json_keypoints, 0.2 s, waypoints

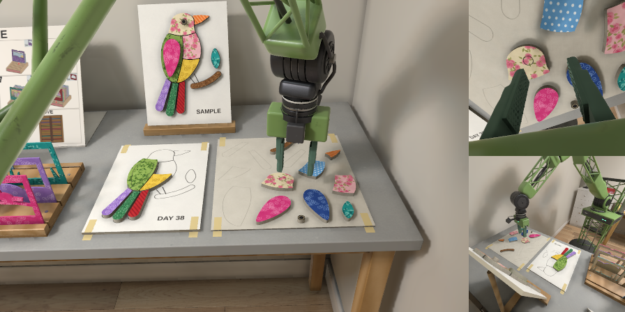R 983 -98 40, 0 1 -100, 9 -100 -1, 50. Camera 358 -220 503, 77 31 -56, 35 -94 -4
{"arm": {"points": [983.3, -98.5, 159.6, 980.0, -62.9, 39.9, 986.4, -132.4, 39.4]}}

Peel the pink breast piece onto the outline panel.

{"arm": {"points": [994.7, -150.4, 158.6, 991.7, -115.8, 38.6, 997.0, -185.3, 38.7]}}
